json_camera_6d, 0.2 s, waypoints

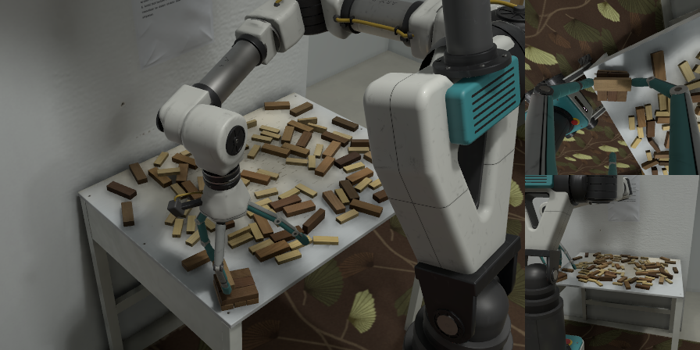R -52 169 1163, 6 80 60, 20 -60 77, 139, tips 0 -45 200, 39 22 198, -119 69 177. Base. Camera 881, 1 -81 -59
{"arm": {"position": [-0.052, 0.169, 1.163], "rotation": [-0.978, -0.075, 0.194, 0.199, -0.602, 0.773], "gripper": 0.139, "thumb": [0.000, -0.045, 0.200], "index": [0.039, 0.022, 0.198], "middle": [-0.119, 0.069, 0.177]}, "base": [0.000, 0.000, 0.000]}

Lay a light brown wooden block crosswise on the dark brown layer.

{"arm": {"position": [-0.053, 0.170, 1.164], "rotation": [-0.978, -0.074, 0.196, 0.200, -0.600, 0.774], "gripper": 0.124, "thumb": [0.000, -0.042, 0.199], "index": [0.036, 0.018, 0.198], "middle": [-0.119, 0.069, 0.177]}, "base": [0.000, 0.000, 0.000]}
